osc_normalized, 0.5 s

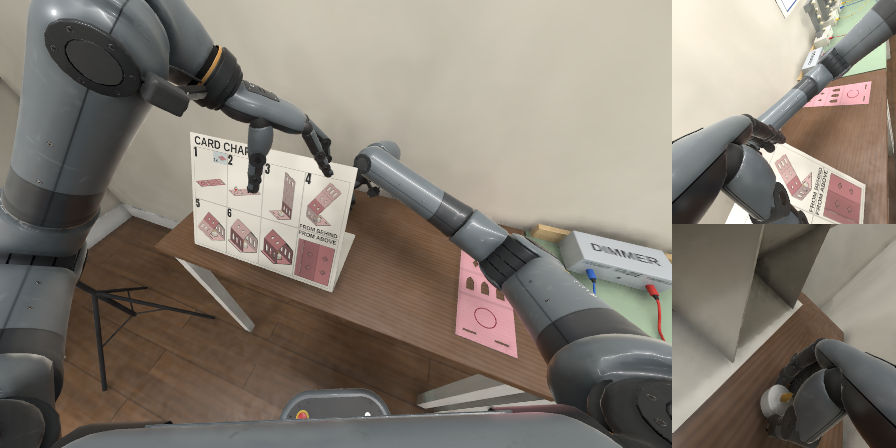R 637 -27 827, 3 0 -100, 28 96 1, 30, tips 16 22 123, 26 69 125, 6 67 125, -14 62 121. L 425 60 1112, -1 0 -100, -40 91 1, 96, tips 17 13 122, 29 -106 123, 6 -107 125, -18 -107 121. Base. Camera 129 -2 1331, 66 -2 -75, -3 -100 0

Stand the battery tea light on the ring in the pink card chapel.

[-0.164, -0.343, 0.189, 0.000, 0.000, 0.000, 0.69, 0.004, 0.006, -0.002, 0.000, -0.006, 0.002, 0.000, 0.000, 0.000, 0.000, 0.000, 0.000, 0.000, 0.000, 0.000, 0.000, 0.000, 0.000, -1.00, 0.000, 0.000, 0.000, 0.000, 0.000, 0.000, 0.000, 0.000, 0.000, 0.000, 0.000, 0.000, 0.000, 0.000, 0.000]
